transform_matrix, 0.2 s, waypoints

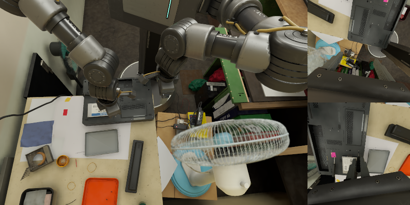R 497 -16 859, 0 0 -100, 73 68 0, 10. L 370 148 927, 0 -1 -100, -91 -42 0, 92. Base. Camera 681 157 1529, -38 -3 -92, -32 94 10
right matrix: -0.683 0.731 -0.001 0.497 0.731 0.683 -0.004 -0.016 -0.002 -0.003 -1.000 0.859; gripper: 0.010
left matrix: 0.421 -0.907 0.000 0.370 -0.907 -0.421 -0.008 0.148 0.007 0.003 -1.000 0.927; gripper: 0.092
base: 0.000 0.000 0.000

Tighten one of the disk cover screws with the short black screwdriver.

right matrix: -0.508 0.861 -0.002 0.497 0.861 0.508 -0.004 -0.016 -0.002 -0.003 -1.000 0.856; gripper: 0.000
left matrix: 0.421 -0.907 0.000 0.371 -0.907 -0.421 -0.007 0.148 0.006 0.003 -1.000 0.927
